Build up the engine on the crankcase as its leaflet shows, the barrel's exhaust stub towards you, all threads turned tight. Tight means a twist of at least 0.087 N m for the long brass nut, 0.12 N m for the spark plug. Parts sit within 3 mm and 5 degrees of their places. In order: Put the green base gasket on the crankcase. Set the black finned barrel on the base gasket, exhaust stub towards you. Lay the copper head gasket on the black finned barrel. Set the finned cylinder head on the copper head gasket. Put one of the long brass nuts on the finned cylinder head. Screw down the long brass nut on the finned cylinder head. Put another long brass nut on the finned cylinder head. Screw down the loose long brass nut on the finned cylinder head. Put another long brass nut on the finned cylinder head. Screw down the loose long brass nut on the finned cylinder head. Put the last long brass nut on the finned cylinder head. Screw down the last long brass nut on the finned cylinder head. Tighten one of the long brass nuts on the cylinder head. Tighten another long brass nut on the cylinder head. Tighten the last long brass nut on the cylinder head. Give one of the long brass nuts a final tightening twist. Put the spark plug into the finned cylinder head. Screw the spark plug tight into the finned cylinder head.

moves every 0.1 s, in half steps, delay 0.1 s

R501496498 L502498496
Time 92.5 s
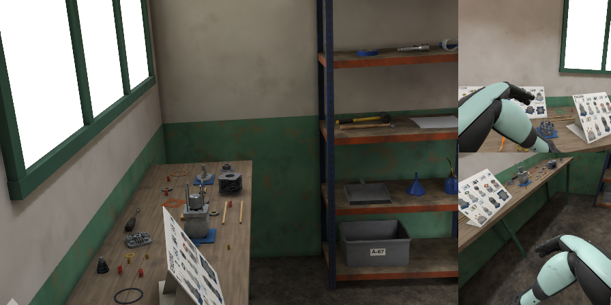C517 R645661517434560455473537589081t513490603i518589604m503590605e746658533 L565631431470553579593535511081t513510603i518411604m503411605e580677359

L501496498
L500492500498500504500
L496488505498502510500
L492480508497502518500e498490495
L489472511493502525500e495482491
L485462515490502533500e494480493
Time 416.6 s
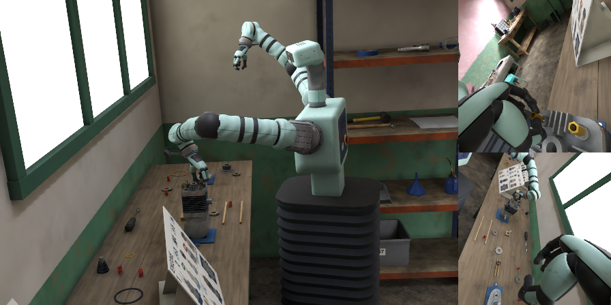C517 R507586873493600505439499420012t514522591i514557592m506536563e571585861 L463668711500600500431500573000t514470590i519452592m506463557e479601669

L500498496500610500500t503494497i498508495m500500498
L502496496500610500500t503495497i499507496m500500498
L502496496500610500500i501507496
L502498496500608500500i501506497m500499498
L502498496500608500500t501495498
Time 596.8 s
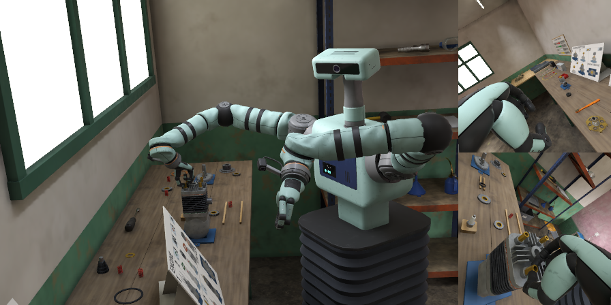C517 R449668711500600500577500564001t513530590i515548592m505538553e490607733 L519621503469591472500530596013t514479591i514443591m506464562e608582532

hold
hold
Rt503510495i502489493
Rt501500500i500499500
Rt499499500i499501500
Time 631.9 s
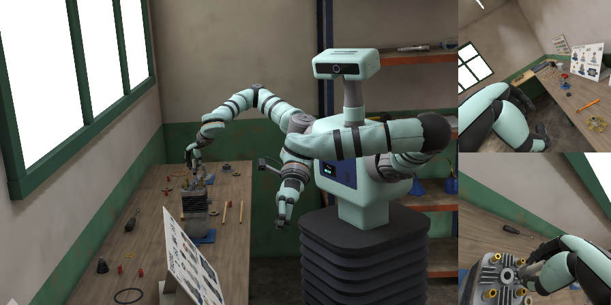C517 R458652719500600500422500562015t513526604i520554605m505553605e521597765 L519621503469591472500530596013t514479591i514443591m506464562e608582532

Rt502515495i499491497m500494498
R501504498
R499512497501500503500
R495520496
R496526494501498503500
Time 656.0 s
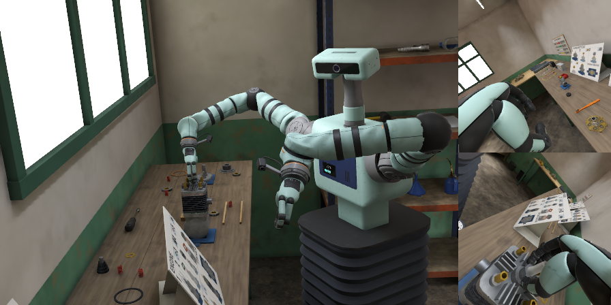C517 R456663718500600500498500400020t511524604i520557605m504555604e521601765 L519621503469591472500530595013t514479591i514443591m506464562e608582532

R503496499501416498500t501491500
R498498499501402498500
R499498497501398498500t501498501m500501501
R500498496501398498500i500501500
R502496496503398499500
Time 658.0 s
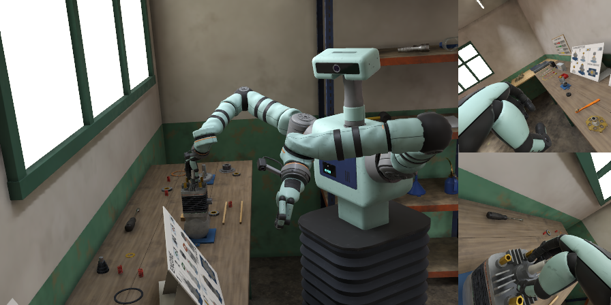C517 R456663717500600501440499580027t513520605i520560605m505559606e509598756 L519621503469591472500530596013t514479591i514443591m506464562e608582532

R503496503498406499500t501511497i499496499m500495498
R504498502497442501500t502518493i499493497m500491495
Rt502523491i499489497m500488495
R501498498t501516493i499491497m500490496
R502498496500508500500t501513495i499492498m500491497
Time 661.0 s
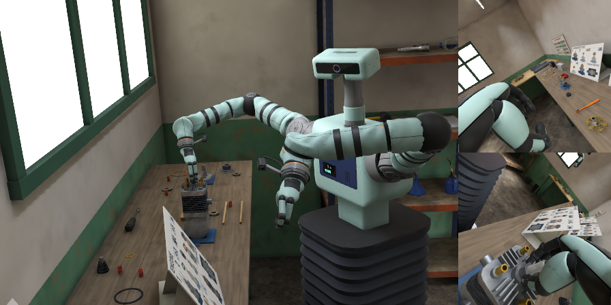C517 R456663719500600500515500401014t513528603i520554605m505553604e517605764 L519621503469591472500530595013t514479591i514443591m506464562e608582532

R503500497500496500500t500506498i500497499m500498499
R504500495500492500500t499500500i500501500m500501500
R504500495499490497500t499499500i500501500m500502500
R503498497499490497500t500499500i500502500m500503500
R504498500499490497500t500499499i500503500m500503500
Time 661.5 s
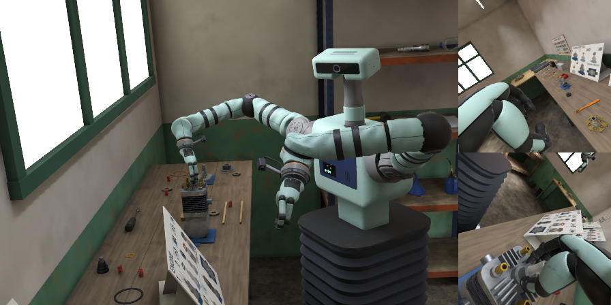C517 R456663718500600500521500402018t512524604i520555605m505554604e516607764 L519621503469591472500530596013t514479591i514443591m506464562e608582532

R504498500500482500500t500494500i500506500m500506500
R503496499500448500500t500490500i500508500m500508500
R501496498501412498500t500490501i500506501m500507501
R500498496501398498500t500494501
R500496496501394498500
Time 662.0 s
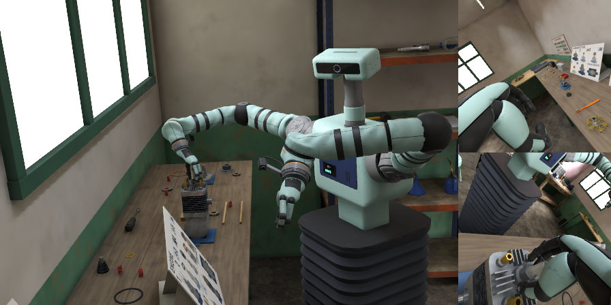C517 R456663718500600499566500425036t512515604i520563605m505563605e508613759 L520621503469591472500530595013t514479591i514443591m506464562e608582532

R502494496503394499500
R504494495502394501500t500501500
R506494496502394501500
R506494496503394499500
R503494497503392499500e491454470
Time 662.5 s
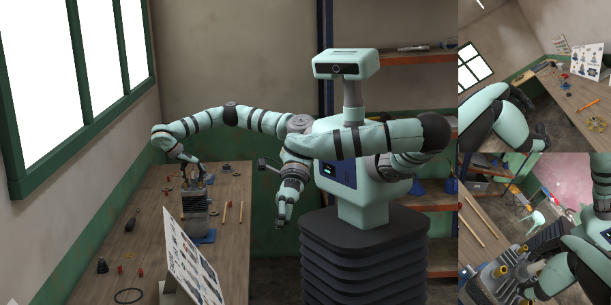C517 R456663717500600499599501517037t512515605i520564606m505564605e496610745 L519621503469591472500530596013t514479591i514443591m506464562e608582532

R503496499502392501500
R504496500500394500500
R504496500501394498500t500503500i500496500m500497500
R504496500502394501500t500508500i500490500m500492500
R504496502500396500500t500503500i500497500m500498500
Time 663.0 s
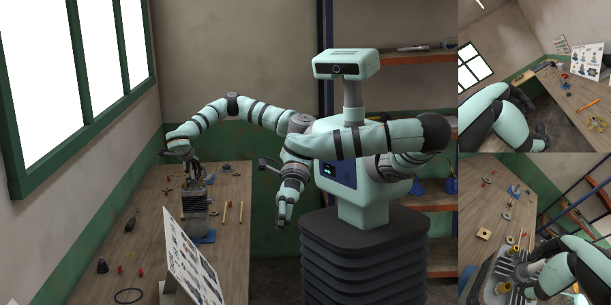C517 R456663717500600500535500594034t513516605i520562606m505562605e498600743 L519621503469591472500530596013t514479591i514443591m506464562e608582532

R504496502500396500500t501511498i499494499m500495499
R504496500500404500500t500503500i500498500m500497500
R504498500500442500500t500504500i500499500m500495500
R502498501500480500500t500502501m500501500
R501500498t500501500i500496499m500498499
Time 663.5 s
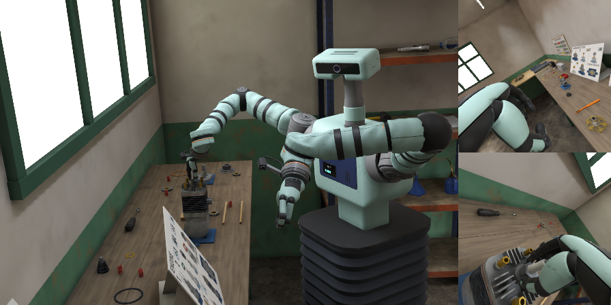C517 R457663717500600500459500591021t513524604i520558606m505557606e507598754 L520620503469591472500530595013t514479591i514443591m506464562e608582532

R502500496500510500500t501510497i499492498m500494498
R501498498500548500500t502519492i498487496m500489496
R501498498499586502500t502522490i498485495m500487495
R501498498499604502500
R501498498500608500500t503521491i498486495m500488495
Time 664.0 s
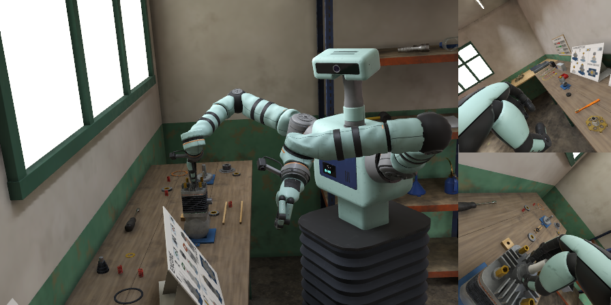C517 R456663717500600500502500600014t512529603i520555605m505555604e503598749 L519621503469591472500530596013t514479591i514443591m506464562e608582532

R501498498500610500500
R502498501500610500500
R502498501500608500500t504520492
R503498499500608500500
R503498499499608502500
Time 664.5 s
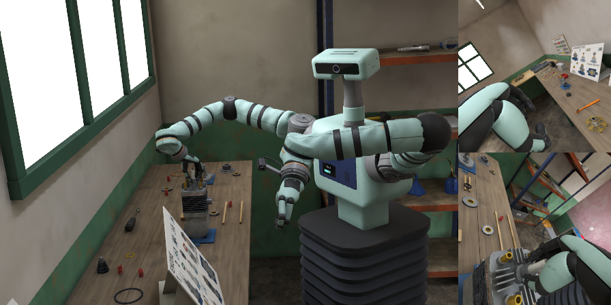C517 R456664717500600500587500549014t513529603i521555605m506554604e496603741 L519621503469591472500530596013t514479591i514443591m506464562e608582532

R503500499499608502500
R504500502500608500500
R504500502500608500500t503522491i497487496m499491497
R504500500500608500500
R506500501497608501500
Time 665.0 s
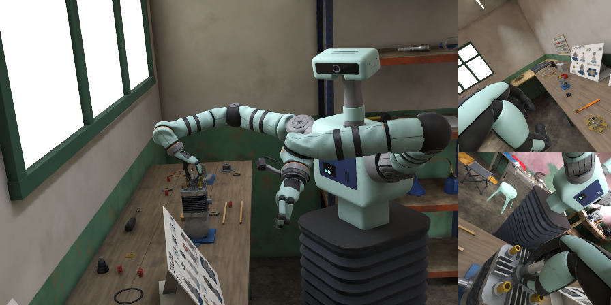C517 R455664718500600501587501451014t514528603i520554605m505553604e500612750 L519621503469591472500530596013t514479591i514443591m506464562e608582532

R506500501497608501500
R504500500498608499500t503521491m500493497
R505500498498608499500t503520492i499489497
R505500498499602502500t503519493m500494498
R505500498497564501500
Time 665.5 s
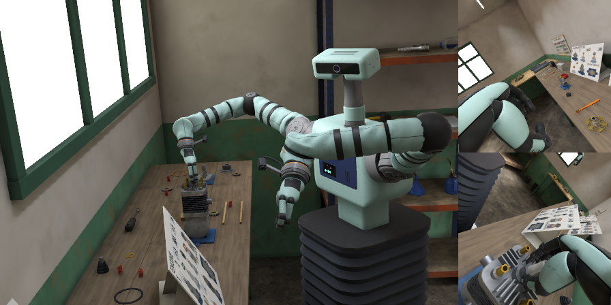C517 R456664718500600501504501400014t513527604i520554605m505552604e517605764 L519621503469591472500530595013t514479591i514443591m506464562e608582532

Rt503519493i498490497
R503500497498504499500t504518493i498491497
Rt504517494i498492498m500495498
Rt504516495
Rt503512496i499494498m500497498
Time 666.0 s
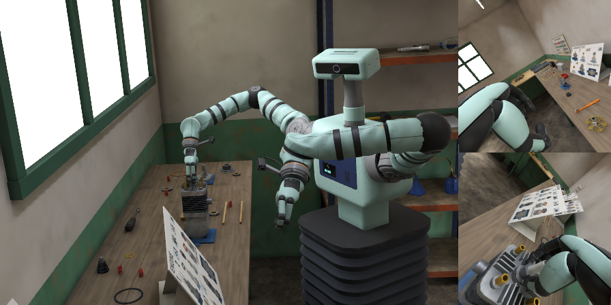C517 R456664718500600500485500401014t513526604i520553605m505553604e522599765 L519621503469591472500530595013t514479591i514443591m506464562e608582532

R503500497500494500500t501504499i500498499m500499500
R503498497500490500500t500499500i500501500m500501500
R503498497500490500500t500499500
R503498499500488500500t500499500i500502500m500502500
R504496500500488500500t500499500i500503500m500503500
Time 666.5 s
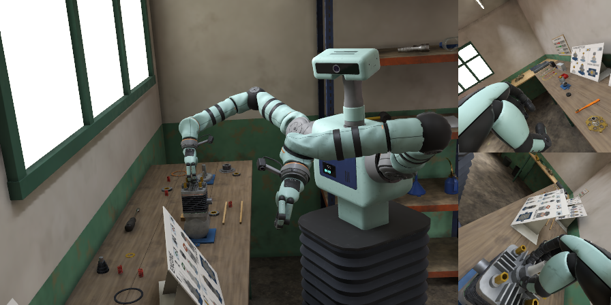C517 R456664718500600500492500400018t513524604i520555605m505554604e521600765 L519621503469591472500530596013t514479591i514443591m506464562e608582532

R504496500500482500500t500495500i500506500m500507500
R503496499500450500500t500490500i500508500m500511500
R501496498500416500500t500491500m501508501e440550472
R498498499502402501500t500495500
R499498497503398499500
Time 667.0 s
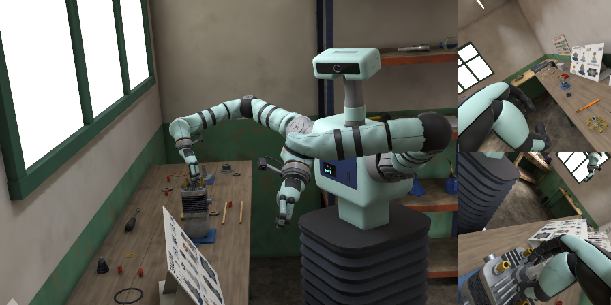C517 R456663718499600499540500408036t513515604i520563605m505564605e514607762 L520621503469591472500530595013t514479591i514443591m506464562e608582532

R502498496503398499500
R502494494503400499500
R504494495503398499500
R503494497503398499500
R503494497503398499500
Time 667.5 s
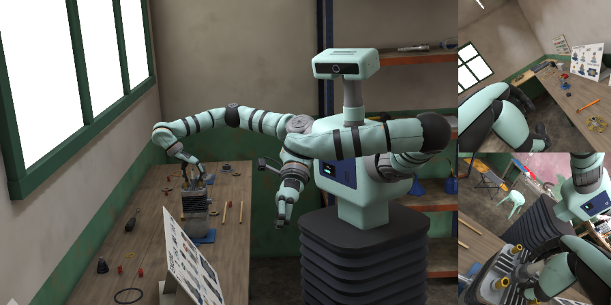C517 R456664718500600500598500481037t512515604i520563605m506564605e499612749 L519621503469591472500530595013t514479591i514443591m506464562e608582532

R503496497500398500500
R503496499500398500500
R504496500502398501500
R504496500502400501500
R504496500502400501500
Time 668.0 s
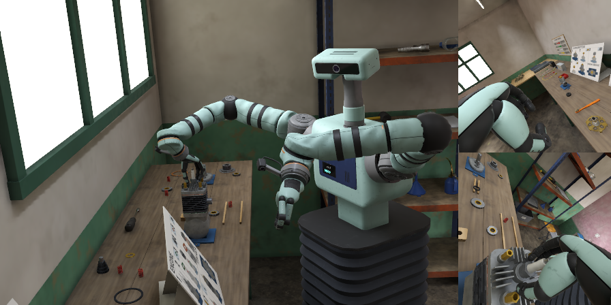C517 R456663717500600500570501571036t513515604i520563605m506564605e496603742 L519621503469591472500530596013t514479591i514443591m506464562e608582532

R504496500500398500500
R504496500501398498500
R504496502500400500500
R504496502500402500500t500503500i500498500m500497500
R504496502500402500500t500508500i500492500m500491500
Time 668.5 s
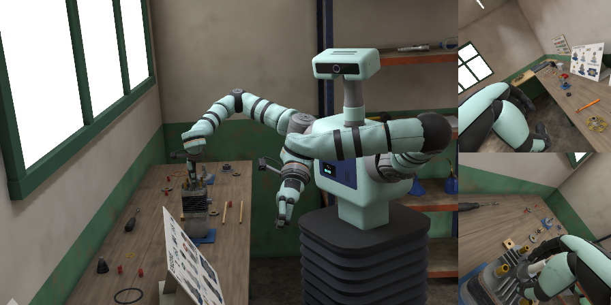C517 R456663717500600500479500598036t513515604i520563605m506564605e503598749 L519621502469591472500530596013t514479591i514443591m506464562e608582532

R504496502500402500500t500506500i500493500m500493500
R503496503498400499500t500507499i499497500m500497499
R503498503498406499500t501515496i499494498m499494497
R504498502497444501500t502523492i498490497m499490495
Rt502521492m499489496
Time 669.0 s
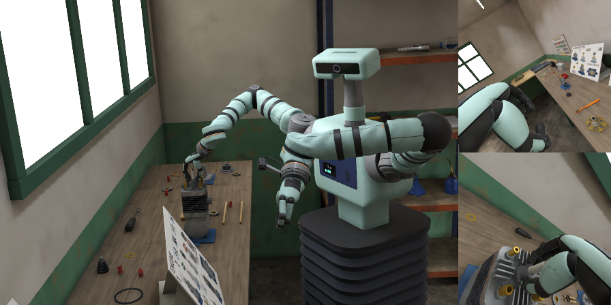C517 R457663718500600501410500544018t513527603i520557605m505558604e520598764 L519621503469591472500530595013t514479591i514443591m506464562e608582532

R501498498t502518493i498488497m500488496
R501498498500508500500t502518493
R501500498500546500500t502519492i499488496
R501500498500588500500
R500500496500608500500
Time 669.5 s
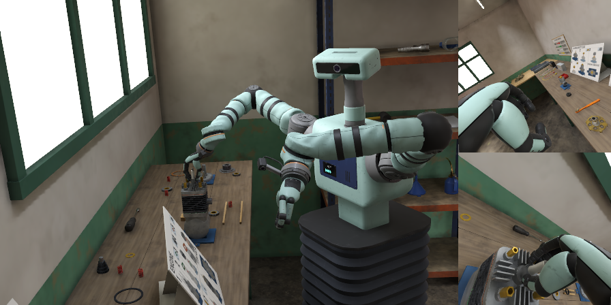C517 R457663718500600500421500561015t512528603i520555605m505556604e519598763 L520621503469591472500530595013t514479591i514443591m506464562e608582532

R500500496500612500500e426498434
R501500498500610500500
R503500499502610501500
R503500499502612501500
R503500499500612500500t505518493m500489496
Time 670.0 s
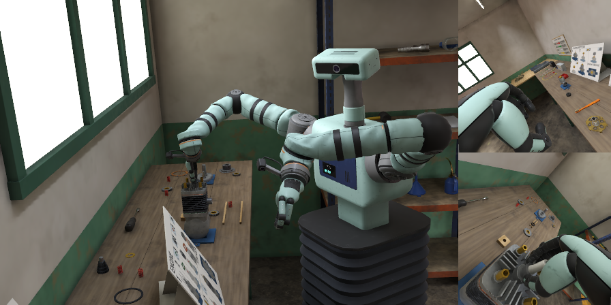C517 R456663717500600500513500599014t511529602i521555604m505556604e501599748 L519621503469591472500530596013t514479591i514443591m506464562e608582532

R503500499500612500500
R503500499500610500500
R503502499500610500500
R503502499500610500500
R503502499500612500500
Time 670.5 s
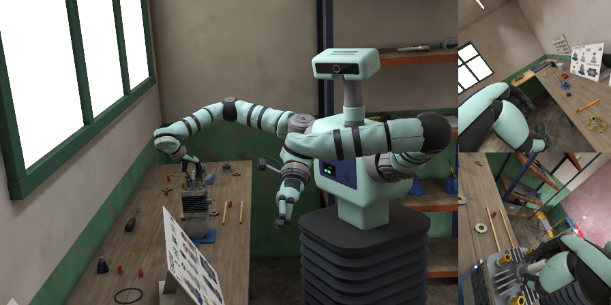C517 R455663717500600500593501538014t514529603i521556604m505554604e495604742 L519621503469591472500530596013t514479591i514443591m506464562e608582532

R504502500500612500500
R504502500501610498500
R504502500499610497500t501520492i497488497m499493497
R506502501498612499500
R506502501500612500500
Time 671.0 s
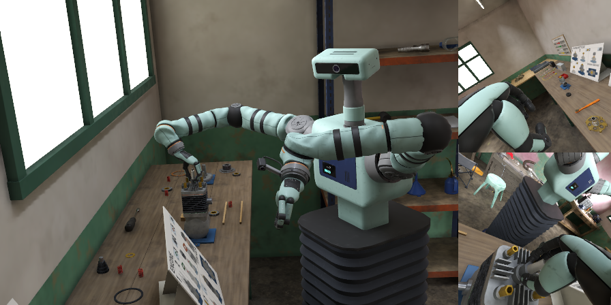C517 R455664718500600501579501439014t515528603i520555604m505553604e501613752 L519621503469591472500530596013t514479591i514443591m506464562e608582532

R507502499498610499500
R506502496497602501500
R504502495496566498500
R504502495496524498500
hold
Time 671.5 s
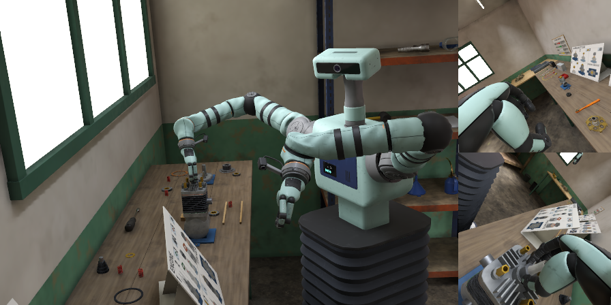C517 R456664719500600500511500401014t512527603i519554605m504553604e517605764 L520620503469591472500530595013t514479591i514443591m506464562e608582532

hold
R502502494499496497500t502516494i499492498m501495499
R502500494499492497500t501506498i500497499m500498499
R502500494500490500500t500499500i500501500m500501500
R502500496500490500500m500502500
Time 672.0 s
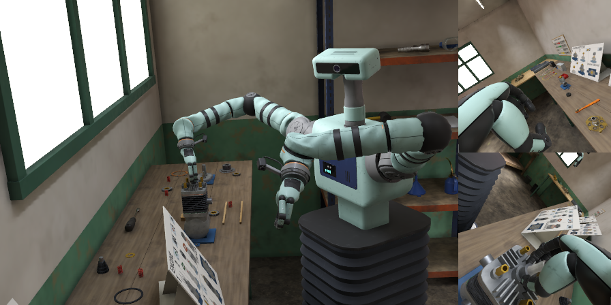C517 R456663718500600500515500401015t513526603i520554605m504553604e517605764 L519621503469591472500530595013t514479591i514443591m506464562e608582532

R503498497498490499500t499499500i500502500m500503500
R503498497499482497500t499499500i500503500m500503500
R503498499501450498500t499494500i500506500m500506500
R503498499500416500500t500490500i500507500m500507501
R501498498501402498500m501507501e436530446
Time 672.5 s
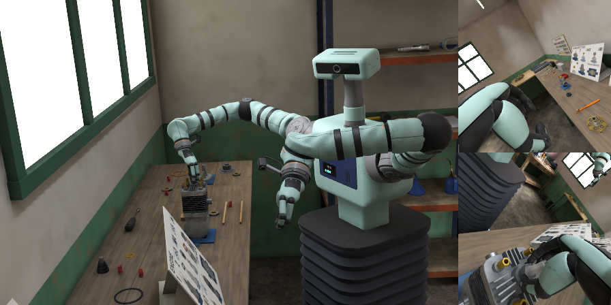C517 R456664718499600500545500411025t512521604i520559605m504558604e512610762 L520621503469591472500530595013t514479591i514443591m506464562e608582532

R500496496501400498500t500495501i500503501
R502494494503400499500
R504494495503400499500
R504494495503400499500
R504494495503398499500i500501500
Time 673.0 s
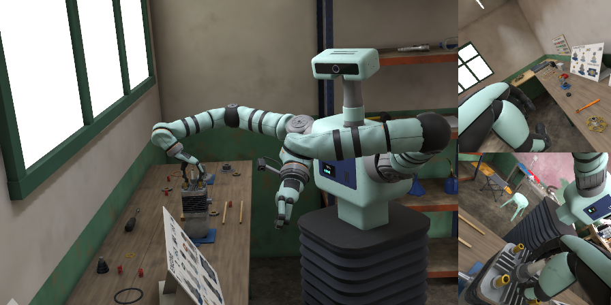C517 R455664718500600499599500486036t512515605i520563606m505563605e498612748 L519621503469591472500530596013t514479591i514443591m506464562e608582532

R503496497503398499500
R503496497501400498500
R504496500501400498500
R504496500502400501500
R505496498502400501500t500498500
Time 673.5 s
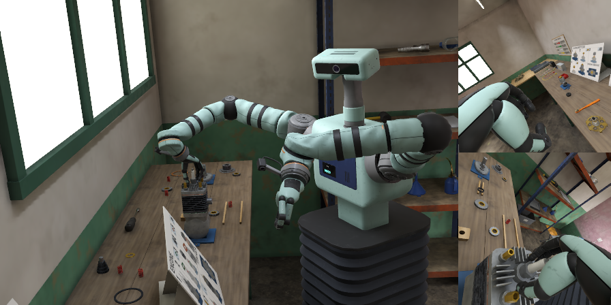C517 R456664717500600500567500574036t513516605i520564606m505563605e496603742 L519621503469591472500530596013t514479591i514443591m506464562e608582532

R505494498500400500500
R504494500500400500500t500499500
R504496502500402500500
R503498503500402500500
R503498503500400500500t500503500i500497500m500498501
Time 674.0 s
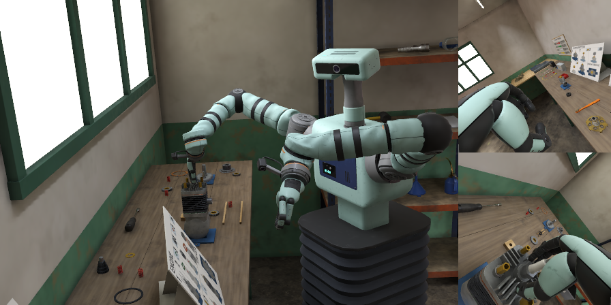C517 R456663717500600500476500597037t513514605i520564606m505563605e503598750 L519621502469591472500530596013t514479591i514443591m506464562e608582532

R504496502498400499500t500509500i500491500m500492501
R504496502498402499500t500505500i500495500m500496501
R505496504498402499500t501511498i500494499m500495499
R503496503498408499500t502522493i499489497m500490496
R501498503497444501500t504533485i498483494m499484492
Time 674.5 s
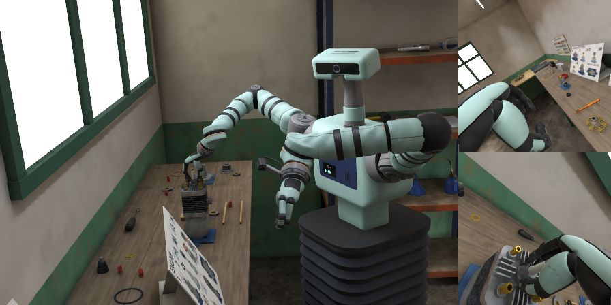C517 R457663717501600501406500535023t513523604i520557605m505559606e521598765 L519621503469591472500530596013t514479591i514443591m506464562e608582532

R502498501497482501500t503529486i498484494m499483492
R502498501t503528486i498483494m499483493
R500498500500508500500t501524489i498486495m500485494
R500498500500546500500t500517493i499491497m501489496
R502498501497584501500t500519491i499491497m501488495
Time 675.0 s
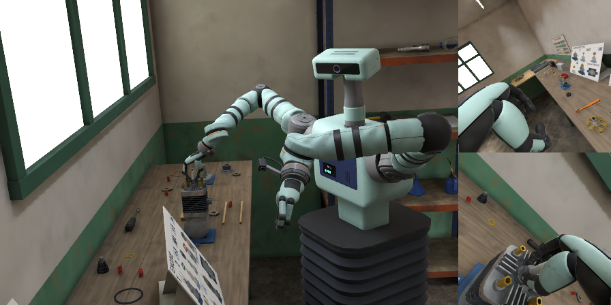C517 R457664717500600501403500526012t515529603i520552604m504556604e526598767 L519621503469591472500530596013t514479591i514443591m506464562e608582532

R500500500499600502500t500522490i499489497m501487495
R501500498500604500500t501525488i498488496m500485494e420502442
R503500499500604500500
R503500499501604498500t501524489
R503500499501604498500t500522490m499485494
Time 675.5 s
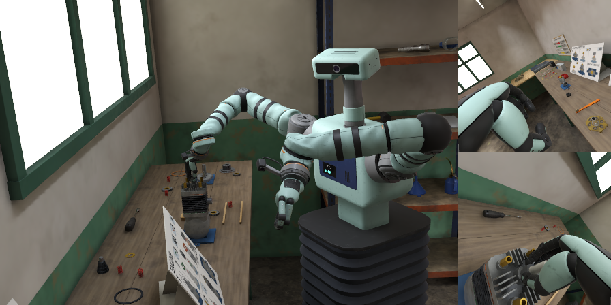C517 R456664717500600499464501593012t515530603i521553605m506556605e508599755 L519621502469591472500530596013t514479591i514443591m506464562e608582532

R504500500502600501500t501524488i497488495m499484493
R505500498502582501500t501526486i497486494m499483492
R506500496500560500500
R508500497500550500500
R508500497500548500500
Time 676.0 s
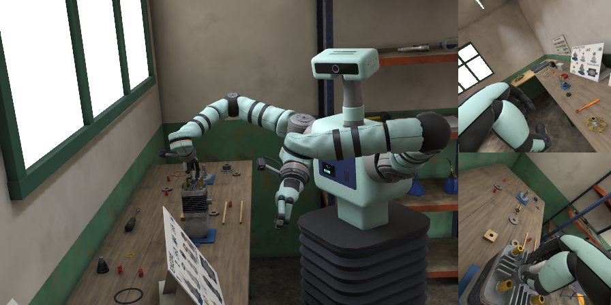C517 R455664717500600500538500593012t516530602i520553604m504556605e498601745 L519621503469591472500530595013t514479591i514443591m506464562e608582532

R506500496500548500500
R506500496500548500500
R506500496500548500500
R507500494500548500500
R507500494500550500500
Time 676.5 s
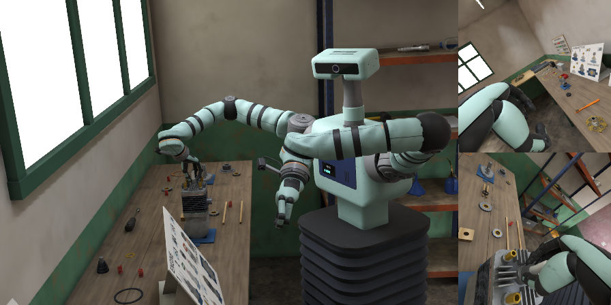C517 R455664718499600500574500567012t513530602i520553604m505557605e496603742 L519621503469591472500530595013t514479591i514443591m506464562e608582532

R508500492498550499500
R508500492498550499500
R508500492500546500500
R508500491501530498500t505527486i497488496m499481492
hold
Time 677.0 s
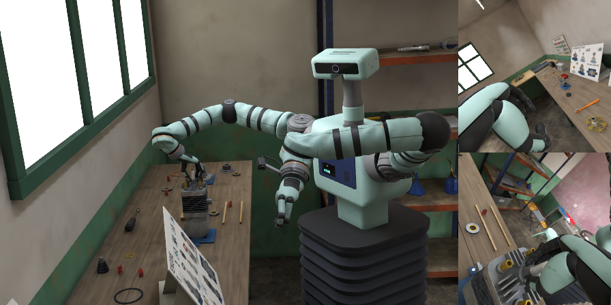C517 R455664719500600500595500532013t509529602i521550604m505558605e495606743 L519620503469591472500530595013t514479591i514443591m506464562e608582532

R507500488500504500500
Ri497488495m500482492
hold
Rt506521491i498491496m501487495
R509498489498498499500t502508498i499497499m501496499
R508498491498492499500t500499500i500501500m500501500
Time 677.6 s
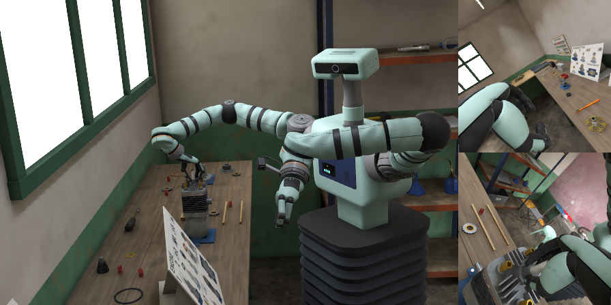C517 R455664719500600500596500530012t509529602i521550604m503557604e495607743 L519620503469591472500530595013t514479591i514443591m506464562e608582532

R507496490500490500500t499499500i499501500m499502500
R507496490500490500500t499498500i499502500m499502500
R508496492500490500500t499498500i499502500m500502500
R508496492500484500500t500492500i500506500m500505500
R508496492500452500500t501489501i498511501m501507500
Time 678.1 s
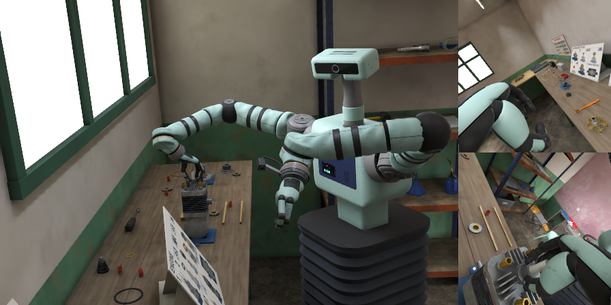C517 R455664718500600500592500539017t509527603i522553604m503560605e495606742 L519621503469591472500530595013t514479591i514443591m506464562e608582532

R508496492501418498500t503490502i498512501m502505501
R506494496501402498500i496509501m502501501
R504496500500400500500t502497501i499502500m501499500
R504496502500400500500
R503496503500400500500t501499500
